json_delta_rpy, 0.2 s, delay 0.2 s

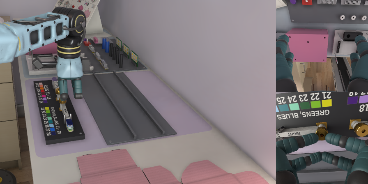R 386 -289 815, 0 -1 -100, 10 99 -1, 9, tips 19 -13 109, 19 13 108, -19 6 108, -19 -6 108. L 498 246 1023, 0 0 -100, 0 -100 0, 112, tips 19 66 131, 19 -66 131, -19 -66 131, -19 66 131. Base. Camera 243 -1046 1216, 38 82 -43, 92 -38 8

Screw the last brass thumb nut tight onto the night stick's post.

{"right": {"position": {"x": -4.5, "y": -3.8, "z": -0.1}, "rotation": {"roll": 0.1, "pitch": 0.0, "yaw": -18.8}, "grip": 0.00}}
